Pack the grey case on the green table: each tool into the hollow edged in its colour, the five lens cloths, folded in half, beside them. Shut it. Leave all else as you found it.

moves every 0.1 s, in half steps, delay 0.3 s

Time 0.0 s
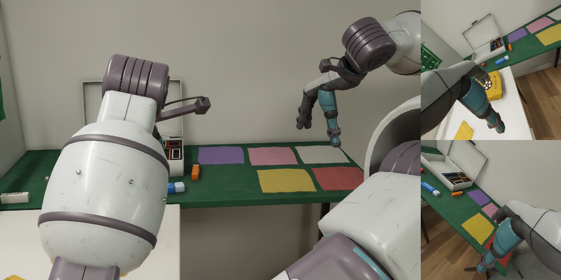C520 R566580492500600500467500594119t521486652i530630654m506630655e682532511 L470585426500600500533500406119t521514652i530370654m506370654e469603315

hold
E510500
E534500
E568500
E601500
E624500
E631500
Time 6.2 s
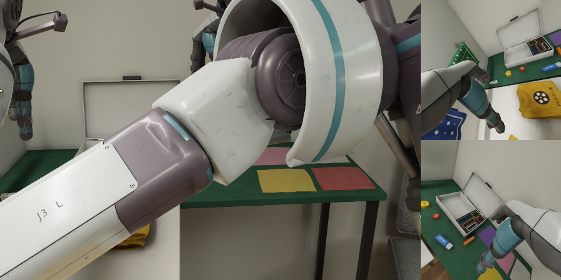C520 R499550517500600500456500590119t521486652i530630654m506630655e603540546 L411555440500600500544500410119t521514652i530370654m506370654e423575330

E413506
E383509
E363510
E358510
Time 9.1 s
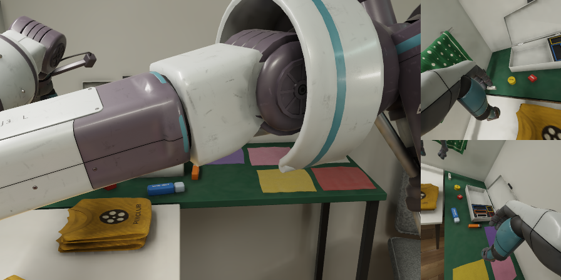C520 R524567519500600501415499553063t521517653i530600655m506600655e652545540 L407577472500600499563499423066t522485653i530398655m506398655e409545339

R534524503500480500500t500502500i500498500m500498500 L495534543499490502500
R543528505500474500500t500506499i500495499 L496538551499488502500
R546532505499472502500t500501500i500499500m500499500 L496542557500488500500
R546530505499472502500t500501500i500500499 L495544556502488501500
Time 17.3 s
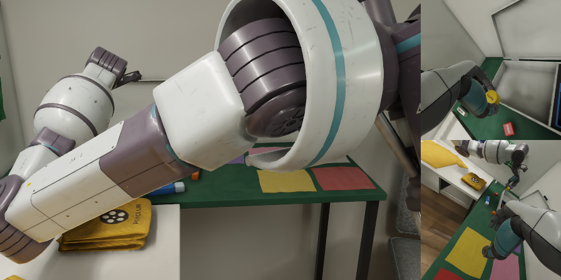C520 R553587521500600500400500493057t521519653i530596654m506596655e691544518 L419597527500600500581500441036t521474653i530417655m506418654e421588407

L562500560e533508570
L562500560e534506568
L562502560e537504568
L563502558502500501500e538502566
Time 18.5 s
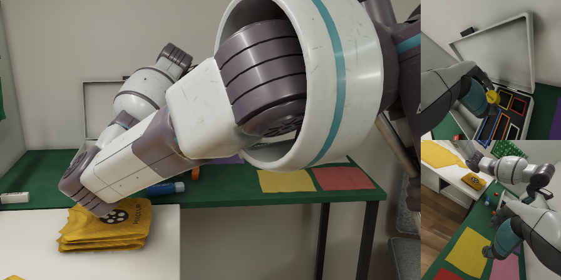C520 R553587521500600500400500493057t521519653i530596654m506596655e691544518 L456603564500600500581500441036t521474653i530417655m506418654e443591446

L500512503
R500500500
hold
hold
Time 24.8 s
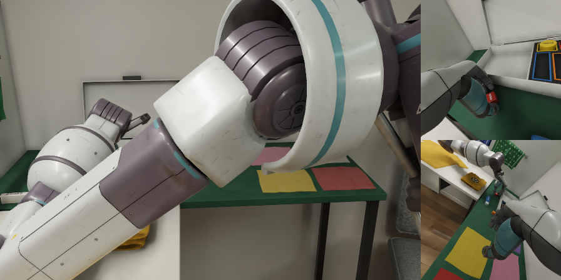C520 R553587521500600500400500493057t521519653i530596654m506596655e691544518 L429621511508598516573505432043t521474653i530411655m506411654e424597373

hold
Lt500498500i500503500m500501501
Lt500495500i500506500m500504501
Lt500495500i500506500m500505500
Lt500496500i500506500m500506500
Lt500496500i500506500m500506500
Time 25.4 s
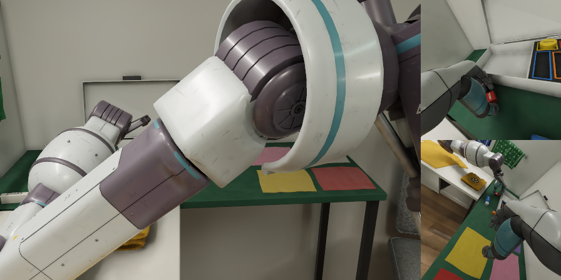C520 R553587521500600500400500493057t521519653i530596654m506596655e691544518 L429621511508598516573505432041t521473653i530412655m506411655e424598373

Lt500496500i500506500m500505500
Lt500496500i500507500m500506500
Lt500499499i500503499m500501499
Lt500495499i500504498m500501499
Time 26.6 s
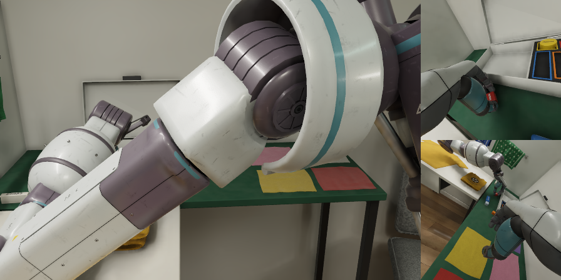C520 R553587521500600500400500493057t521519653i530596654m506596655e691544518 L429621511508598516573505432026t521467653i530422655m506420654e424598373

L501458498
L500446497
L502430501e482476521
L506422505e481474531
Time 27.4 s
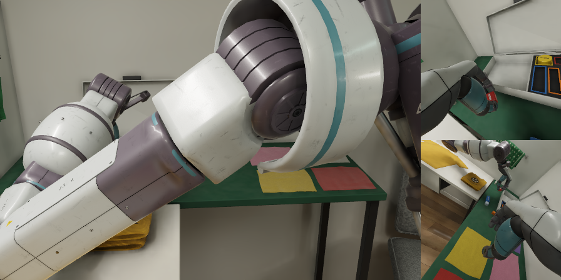C520 R553587521500600500400500493057t521519653i530596654m506596655e691544518 L430602512508598517572506431026t521467653i530422655m506420654e420592380

L551496567500530500500
L553498568502528501500
L554498569500528500500
L554498569501528498500
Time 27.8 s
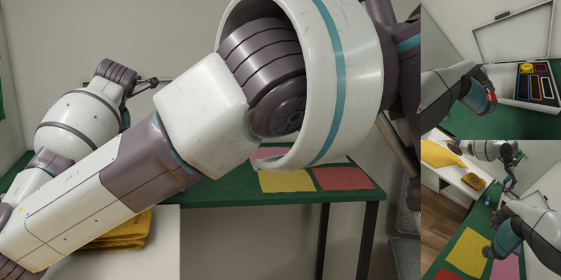C520 R553587521500600500400500493057t521519653i530596654m506596655e691544518 L440598524511598514559505419026t521467653i530422655m506420654e422593392

L554498569501528498500
L553498568501528498500e516498565
L553496568503528500500e516494565
L553498568503528500500
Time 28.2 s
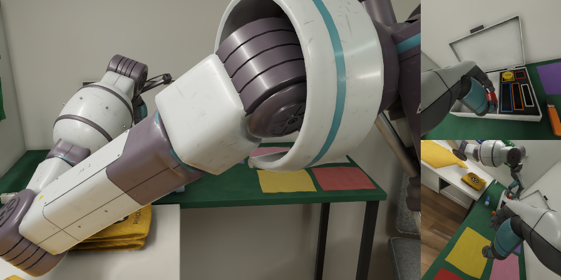C520 R553587521500600500400500493057t521519653i530596654m506596655e691544518 L451598538514598511541504409026t521467653i530422655m506420654e425594407

L553498568501528498500
L551500567501528498500
L545506561502526501500
L537516552502522501500
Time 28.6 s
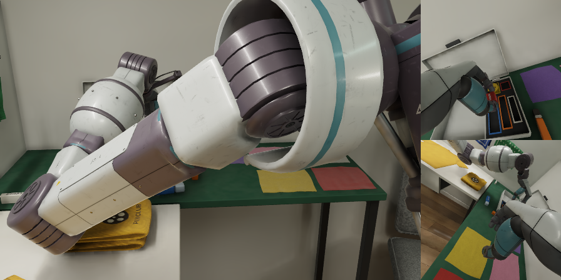C520 R553587521500600500400500493057t521519653i530596654m506596655e691544518 L462597552516598508522505403026t521467653i530422655m506420654e429593422

L523530541501512498500
L512542529
L503540518
L501530511
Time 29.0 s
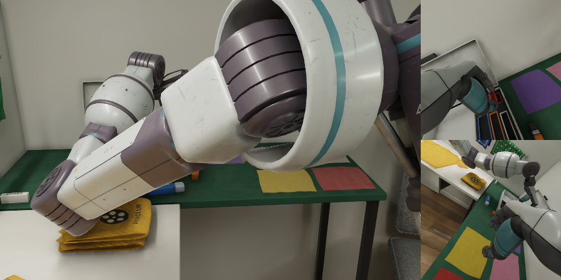C520 R553587521500600500400500493057t521519653i530596654m506596655e691544518 L470600564517598506506505400026t521467653i530422655m506420654e434593432

L499516504
L500506500502500501500
hold
hold
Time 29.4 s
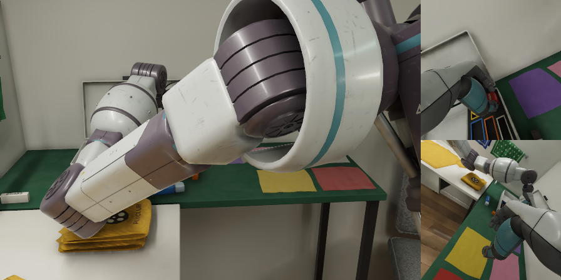C520 R553587521500600500400500493057t521519653i530596654m506596655e691544518 L470607566518598506507505400026t521467653i530422655m506420654e437595433

L499502502499498502500
L497504503
L497506503497498503500
L495506503498496506500
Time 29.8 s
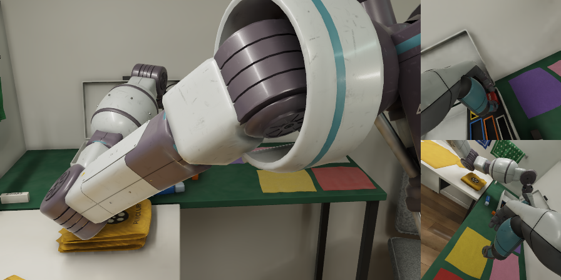C520 R553587521500600500400500493057t521519653i530596654m506596655e691544518 L470607566517598506507505400026t521467653i530422655m506420654e437595432

L497506503
L497504503499496502500
L499502502499498502500
hold
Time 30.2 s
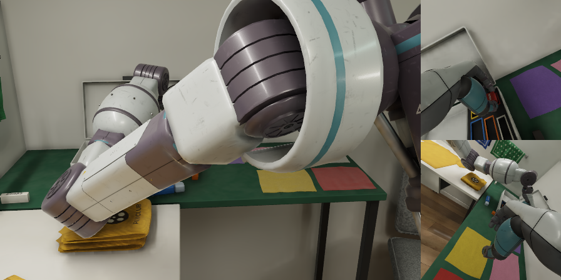C520 R553587521500600500400500493057t521519653i530596654m506596655e691544518 L470608567514599505509504400026t521467653i530422655m506420654e437595433

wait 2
L501502498
L501506498
L500508500
L500506500
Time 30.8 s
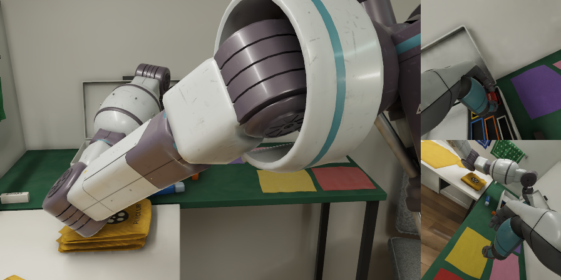C520 R553587521500600500400500493057t521519653i530596654m506596655e691544518 L469609567513599505510503401026t521467653i530422655m506420654e437595434

hold
hold
L500502500t501495499i500503500m500501500
L502502501t501500500i500501500m500501500
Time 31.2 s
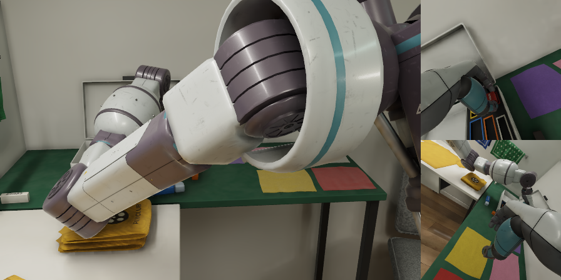C520 R553587521500600500400500493057t521519653i530596654m506596655e691544518 L470610567513599505510504401026t521467653i530422655m506420654e437595433

Lt500501500i500499500m500499500
hold
Lt499501500i500499500m500498500
Li500499500m500498500
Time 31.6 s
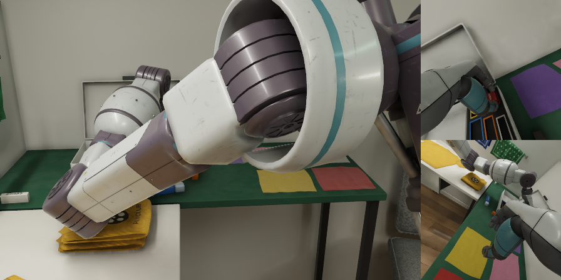C520 R553587521500600500400500493057t521519653i530596654m506596655e691544518 L470610567513599505510504401028t522469654i530421655m505420654e437595433

Lt500504500i500496500m500495500
Lt500504500m500494501
Lt500504500i500498500
Lt500503500m500495501
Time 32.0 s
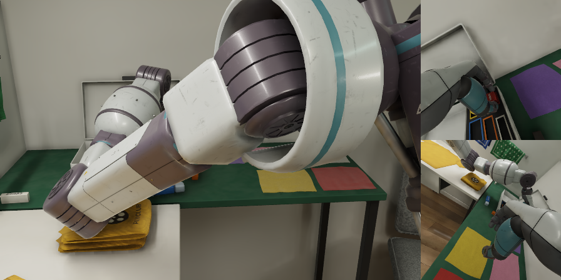C520 R553587521500600500400500493057t521519653i530596654m506596655e691544518 L470610567513599505510504401030t521469653i530419655m505419654e437595434

L500500500t500503500i500499500m500495501
L501490498t500506500i500494500m500491501
L500478494t500507500i500491500m500486500
L497458487t500508500i500489500m500485500
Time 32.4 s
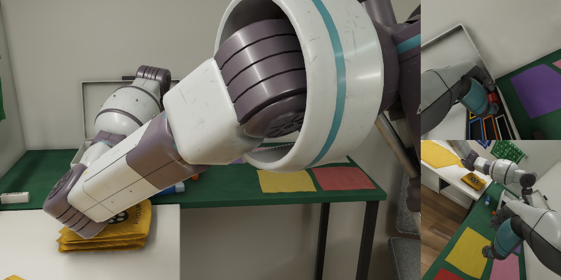C520 R553587521500600500400500493057t521519653i530596654m506596655e691544518 L470610567513599505510504401037t521473653i530416655m506416654e437595433

L494448479500498500500t500508500i500489500
L483452467499492502500t500509500i500489500m500494500e474480484
L469466456499486502500t500510500i500489500m500494500
L460480448497476503500i500491500m500494500
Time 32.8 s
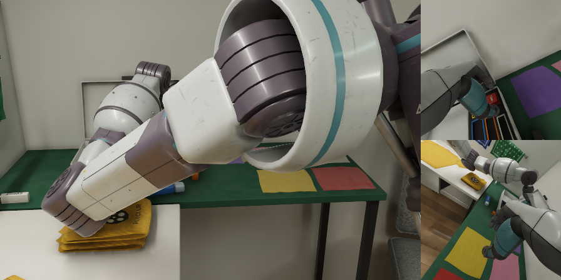C520 R553587521500600500400500493057t521519653i530596654m506596655e691544518 L469602565513599505510504401060t521482653i530404655m505399655e436593433

L455490444496468505500
L449496439496466505500
L445496435496466505500
L441498430495464506500
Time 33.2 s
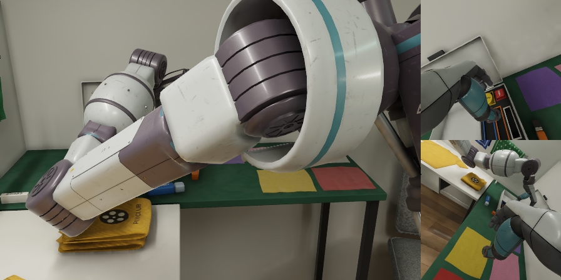C520 R553587521500600500400500493057t521519653i530596654m506596655e691544518 L463598556511599506523503403078t521491653i530393655m505393655e430592426

L441496430495464506500
L443496431495466506500
L442498433495466506500e477490452
L442498433496464505500e477488452
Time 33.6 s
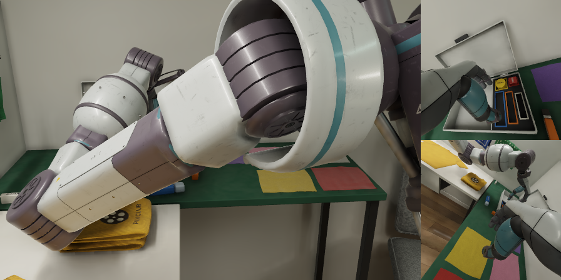C520 R553587521500600500400500493057t521519653i530596654m506596655e691544518 L451597542506600506546503411080t521492653i530392655m505392655e426592415

L442498433496464505500
L442500435495466506500
L441506440495466506500
L439512446496464505500
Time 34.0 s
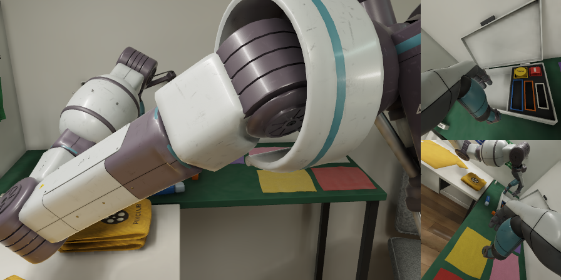C520 R553587521500600500400500493057t521519653i530596654m506596655e691544518 L438596526501600505569503428080t521492653i530392655m505392655e422590404

L437518450496464502500
L436522454497464500500e494498469
L435526459499464502500e495498472
L436530462499464502500e498500475
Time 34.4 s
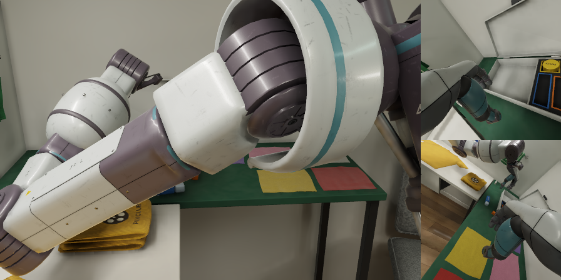C520 R553587521500600500400500493057t521519653i530596654m506596655e691544518 L427597515498600503583504445080t521492653i530392655m505392655e420590396

L436532464499464502500e500504479
L435532466499464502500
L436532464499464502500
L436530464499466502500
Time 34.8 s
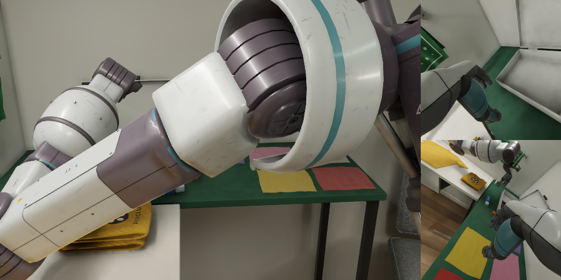C520 R553586521500600500400500493057t521519653i530596654m506596655e691544518 L414602507497600502595503468080t521492653i530392655m505392655e419590391

L439530464499466502500
L445526469499468502500
L454522474500474500500e501500493
L464516480500480500500
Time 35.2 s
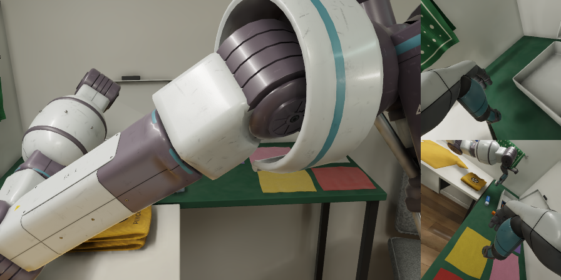C520 R553587521500600500400500493057t521519653i530596654m506596655e691545518 L399610498497600500600503495080t521492653i530392655m505392655e420592387

L475512487499486502500
L488506493
L497502497
hold
